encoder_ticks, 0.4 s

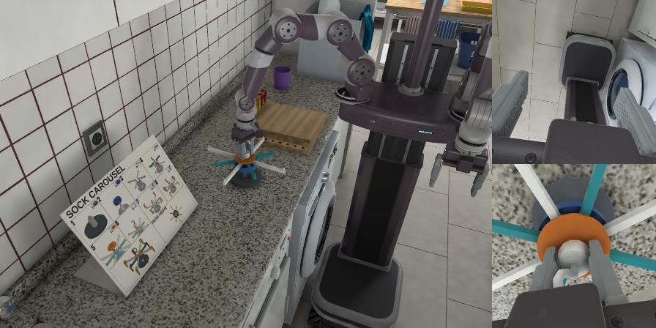R joints 60 35 38 88 0 20 53, 250 -514 119, 0 0 -100, -92 39 0, 32. L joints -6 14 17 116 0 32 6, 383 156 280, 0 0 -100, 0 -100 0, 94. Torso joints 919. Base. Camera 1375 -45 971, -74 -31 -59, -39 92 0
2729,2445,2478,3047,2050,2270,2648,32,1983,2206,2246,3373,2048,2415,2113,94,919,0,0,2048

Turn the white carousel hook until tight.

2728,2445,2480,3047,2033,2264,2900,0,1982,2205,2246,3374,2047,2415,2114,94,919,0,0,2048
